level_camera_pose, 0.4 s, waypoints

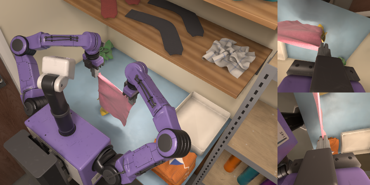R 5 885 695, -6 100 6, 65 0 76, 3. L -188 873 855, -1 100 0, -81 -1 59, 3. Base. Camera 1189, 3 76 65, 100 -4 0
R501721424494600506565500576003 L453718464499600500419499559003 B500500500

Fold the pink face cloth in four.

R515734418498600502565500576002 L466733457500600501410500544000
